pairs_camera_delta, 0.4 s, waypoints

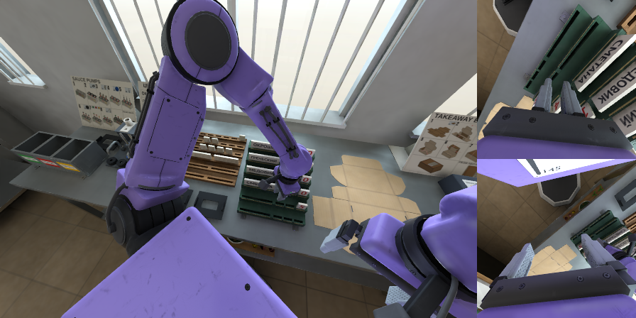R 197 178 259, 0 63 78, -73 -53 43, 94. L 155 131 597, 0 63 78, -23 -76 61, 22. Base. Head 43 51. Camera 695, 0 -63 -78

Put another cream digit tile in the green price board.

R: position x=+0 y=+0 z=+0 rotation rx=+0.0 ry=+0.1 rz=+0.0 | L: position x=-135 y=-21 z=+25 rotation rx=+0.0 ry=-23.6 rz=-28.6 | base forward=+0 left=+0 turn_left=+0.0
